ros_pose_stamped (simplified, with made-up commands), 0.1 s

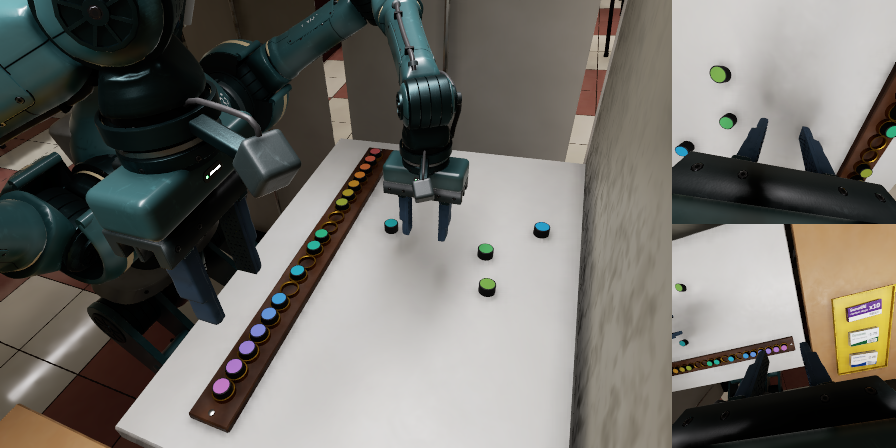R 400 -311 280, 0 0 -100, 0 -100 0, 44. L 460 37 60, -1 0 -100, -100 0 1, 44. Base. Camera 607 -492 532, -38 67 -63, 91 40 -12
right_pose: {position: {x: 0.3997, y: -0.3108, z: 0.2804}, orientation: {x: 1.000, y: 0.001, z: 0.000, w: 0.000}}
right_gripper: {position: 0.0437}
left_pose: {position: {x: 0.4604, y: 0.0373, z: 0.0604}, orientation: {x: 0.707, y: -0.707, z: -0.001, w: 0.004}}
left_gripper: {position: 0.0444}
base: {forward: 0.0000, left: 0.0000, turn_left: 0.000}

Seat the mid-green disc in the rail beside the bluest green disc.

right_pose: {position: {x: 0.3994, y: -0.3109, z: 0.2801}, orientation: {x: 1.000, y: 0.000, z: 0.000, w: 0.000}}
left_pose: {position: {x: 0.5112, y: 0.0530, z: 0.0584}, orientation: {x: 0.707, y: -0.707, z: 0.003, w: 0.003}}
base: {forward: -0.0002, left: 0.0001, turn_left: 0.000}
